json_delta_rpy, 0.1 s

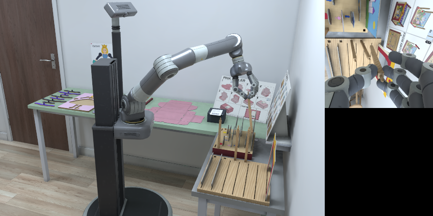R 686 -85 372, 31 -26 -92, 92 -16 36, 7, tips 0 -14 175, 30 26 177, 0 16 179, -30 7 178. Base. Camera 380 -1638 858, -9 93 -35, 100 9 0

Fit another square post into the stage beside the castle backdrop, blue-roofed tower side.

{"arm": {"position": {"x": 1.9, "y": 7.2, "z": -23.1}, "rotation": {"roll": -0.5, "pitch": -0.2, "yaw": -0.1}, "grip": 0.00}}
